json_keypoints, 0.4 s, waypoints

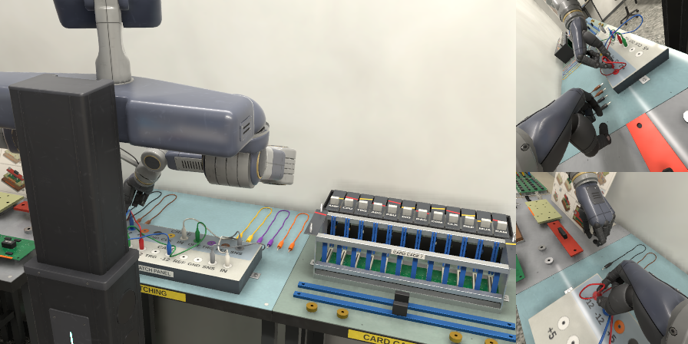R 351 223 81, -35 30 -89, 83 53 -16, 0, tips 9 38 124, 17 56 125, 6 45 62, -10 43 56, -21 42 51. L 433 365 73, 0 -1 -100, 0 100 -1, 6, tips 18 -32 106, 18 -62 108, 6 -43 74, -10 -40 66, -22 -39 59. Base. Camera -829 -551 787, 88 28 -39, 31 -95 1
{"right": {"points": [393.1, 187.7, 187.0, 342.2, 218.0, 82.2, 358.9, 228.5, 79.0], "thumb": [9.3, 37.7, 123.5], "index": [16.9, 55.8, 125.3], "middle": [6.5, 45.0, 62.5], "ring": [-10.4, 42.9, 56.3], "little": [-21.5, 41.5, 51.3]}, "left": {"points": [433.0, 366.0, 193.1, 432.9, 377.8, 73.0, 432.8, 352.3, 73.2], "thumb": [17.6, -31.9, 106.4], "index": [18.1, -61.7, 107.9], "middle": [6.5, -43.1, 73.8], "ring": [-9.9, -40.4, 65.6], "little": [-21.6, -39.0, 59.4]}, "base": [0.0, 0.0, 0.000]}

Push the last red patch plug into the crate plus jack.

{"right": {"points": [396.9, 201.5, 187.3, 345.8, 231.8, 82.6, 362.9, 242.6, 79.4], "thumb": [18.2, 66.1, 111.0], "index": [21.6, 27.7, 110.5], "middle": [6.4, 45.0, 62.5], "ring": [-10.7, 42.9, 55.4], "little": [-21.7, 41.9, 50.8]}, "left": {"points": [433.1, 366.0, 192.9, 433.0, 378.1, 72.8, 432.9, 352.1, 73.1], "thumb": [17.6, -31.8, 106.4], "index": [18.1, -61.6, 107.9], "middle": [6.5, -43.2, 74.0], "ring": [-9.9, -40.5, 65.7], "little": [-21.1, -39.7, 58.9]}}
